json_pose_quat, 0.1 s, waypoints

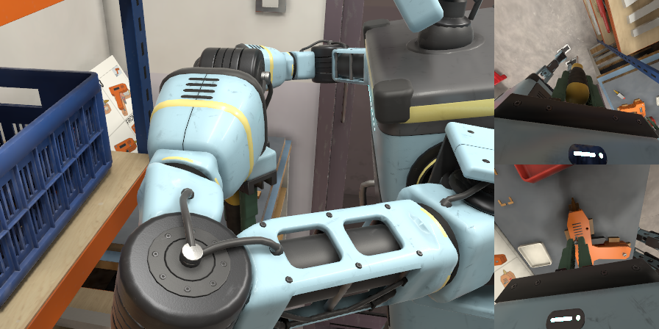R 452 -408 962, -1 0 -100, -100 3 1, 8. L 287 146 1154, -3 1 -100, 72 -70 -3, 29. Base. Camera 185 719 1571, 14 -86 -49, -99 -16 0
{"right": {"position": [0.452, -0.408, 0.962], "rotation": [0.002, 0.698, -0.716, -0.005], "gripper": 0.008}, "left": {"position": [0.287, 0.146, 1.154], "rotation": [0.012, -0.921, -0.389, 0.013], "gripper": 0.029}, "base": [0.000, 0.000, 0.000]}

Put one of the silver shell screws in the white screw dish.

{"right": {"position": [0.506, -0.396, 0.962], "rotation": [0.004, 0.699, -0.715, -0.005], "gripper": 0.006}, "left": {"position": [0.289, 0.145, 1.153], "rotation": [0.015, -0.921, -0.389, 0.014], "gripper": 0.000}}
